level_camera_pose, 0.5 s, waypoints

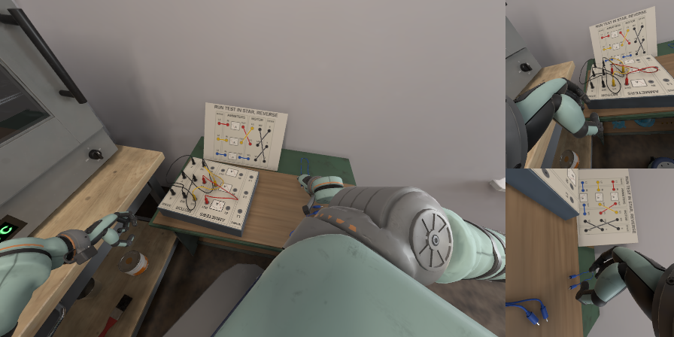R 238 540 376, 36 91 20, -45 -2 89, 12, tips 15 22 91, 14 57 92, 5 36 62. L -295 474 173, 46 88 11, 25 0 -97, 11, tips 14 -22 90, 14 -57 92, 6 -36 62. Base. Head -46 46. Camera 699, 4 75 66, 100 -5 0
R559635344536591520455498589012t500500500i500500500m500500500 L426619293546588511525500403011t500500500i500500500m500500500 B500500500 E500500

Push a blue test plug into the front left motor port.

R577652338565572524466500594012t499499501 L426618293546588511525500403011
